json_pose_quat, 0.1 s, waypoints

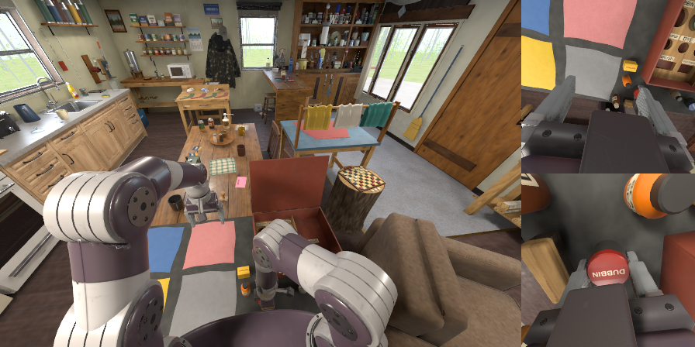R 244 -60 33, 0 -1 -100, 100 0 0, 56. L 433 132 356, 0 0 -100, 0 -100 0, 94. Base. Camera 27 -11 898, 77 -10 -63, -13 -99 0
{"right": {"position": [0.244, -0.060, 0.033], "rotation": [0.005, 0.709, 0.705, -0.001], "gripper": 0.056}, "left": {"position": [0.433, 0.132, 0.356], "rotation": [0.000, -1.000, 0.000, 0.001], "gripper": 0.094}, "base": [0.000, 0.000, 0.000]}

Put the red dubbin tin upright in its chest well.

{"right": {"position": [0.243, -0.060, 0.047], "rotation": [0.000, 0.705, 0.709, 0.001], "gripper": 0.051}, "left": {"position": [0.433, 0.132, 0.357], "rotation": [0.000, -1.000, 0.000, 0.000]}}
